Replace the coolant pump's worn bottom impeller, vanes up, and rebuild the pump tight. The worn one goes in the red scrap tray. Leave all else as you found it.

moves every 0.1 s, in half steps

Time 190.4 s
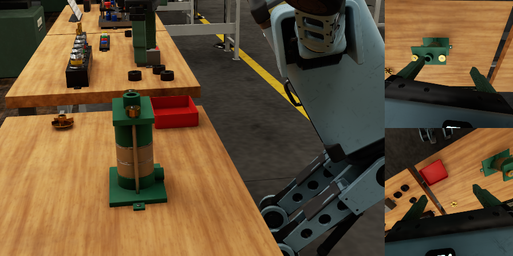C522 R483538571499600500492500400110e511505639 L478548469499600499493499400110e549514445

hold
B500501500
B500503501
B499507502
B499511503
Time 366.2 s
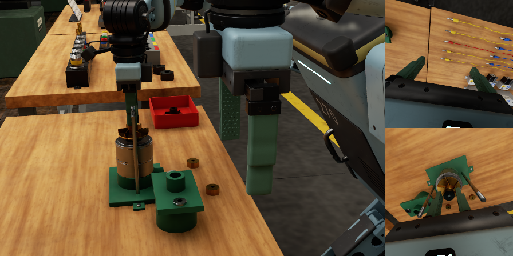C522 R467589490500600500484500599033e499527560 L511548354499600499512499401110e585515344

R500500500500384500500
R498500500498382500500e495516503
R500500500498382500500
R500500500500382502500
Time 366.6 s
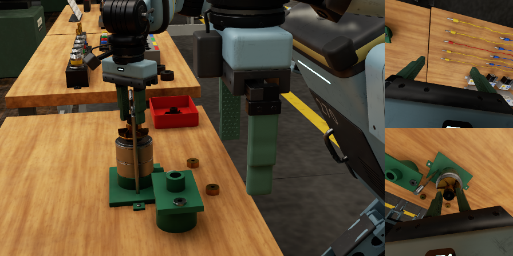C522 R467589490500600500413500550033e498531560 L511548354499600499512499401110e585515344

R500500500500382502500e496514501
R500500500498382500500
R500500500498382500500
R500502500500382500500e496514499
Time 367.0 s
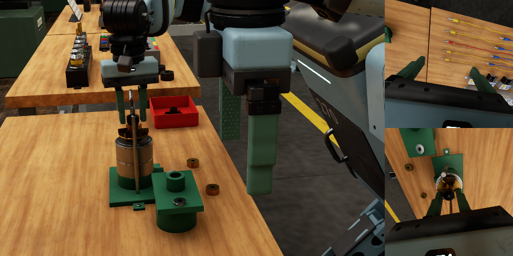C522 R467589490500600500407500463033e497535561 L511548354499600499512499401110e585514344

R500500500500386502500e500502500
R500498500500390502500
R500498500500388500500e500504502
R500500500500386500500
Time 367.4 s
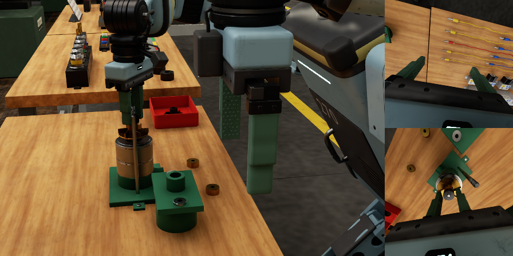C522 R467589490500600500467500406033e496536561 L511548354499600499512499401110e585514344

R500500500498384500500
R500502500498382500500e498512502
R500500500500382500500
R500500500500388502487
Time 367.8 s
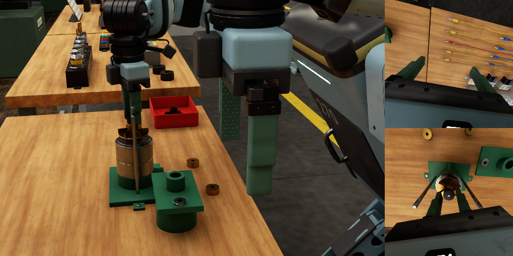C522 R467589490500600500552500414032e496539561 L511548354500600499512499401110e585515344

R500500500500462500500
R500500500500556500500
R500500500500606500500e502486498
R500502500500616498500
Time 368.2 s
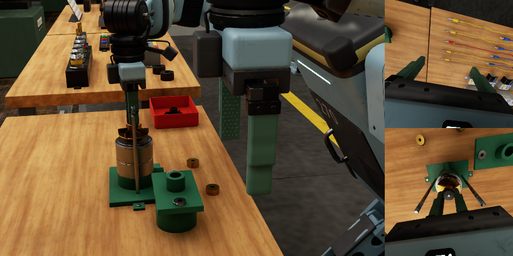C522 R467589490500600500514500401024e496539561 L511548354499600499512499401110e585515344

R500502500500618498493
R500502500502618498500e504482499
R500502500502620498504
R500502500502618498500
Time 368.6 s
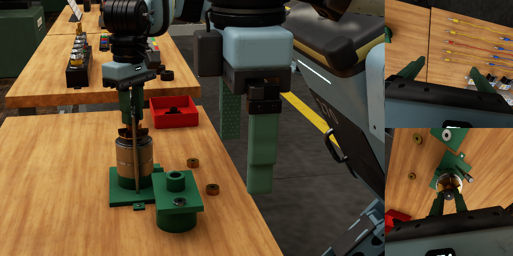C522 R467589490500600500431500428024e496535561 L511548354499600499512499401110e585514344

R500502498500618498500
R500502498500618498500e505482497
R500502498502618498500
R500502498502618498500
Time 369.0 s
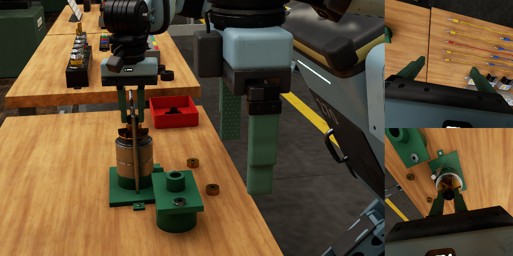C522 R467589490500600500400500509024e497532561 L511548354499600499512499401110e585515344

R500502498500618498500
R500502498500618498500e505480495
R500502498500618498500
R500502498500618498500
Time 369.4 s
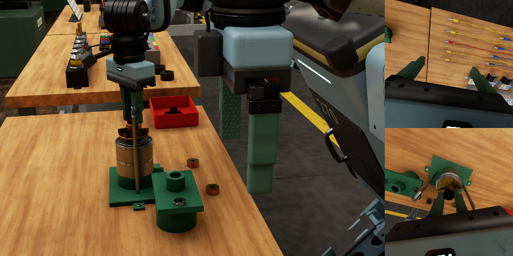C522 R467589490500600500444500583024e498528560 L511548354499600499512499401110e585514344

R500502500500618498500
R500502500500618498500e508476492
R500504500500620498500
R500504500502618498500
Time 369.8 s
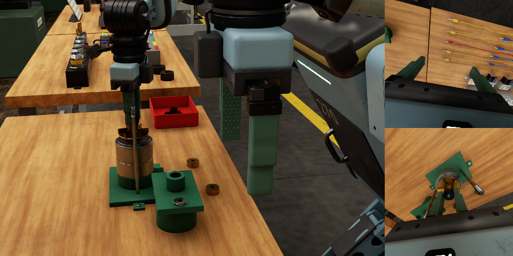C522 R467589490500600500530501595024e500523559 L511548354499600499512499401110e585515344

R500504500502618498500
R500504500502618498500
R500504500502618498500e511472486
R500504500500616498500
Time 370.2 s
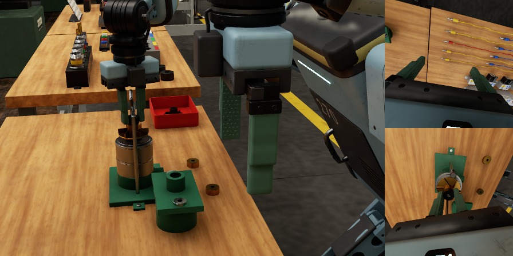C522 R467589490500600500593501536024e502518557 L511548354499600499512499401110e585515344

R500504500500576498500
R500504500502530498500
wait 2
R500500500500500500500
hold
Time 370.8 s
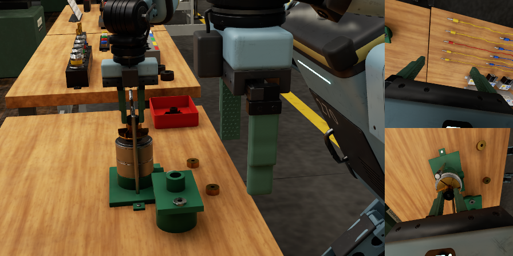C522 R467589490500600500599500512024e503516555 L511548354499600499512499401110e585515344

hold
hold
R500500500500490500510
R500502500500448500509e486532515
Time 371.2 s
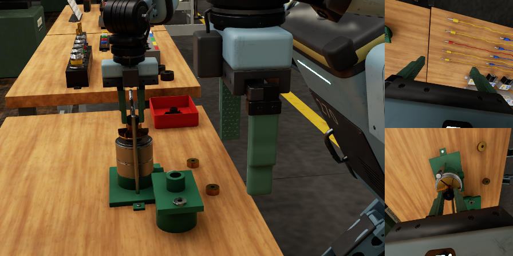C522 R467589490499600500598501520031e503516555 L511548354499600499512499401110e585515344

R500502500500404500500
R498502502498386500500
R500500500498382500500
R500500498500382502500
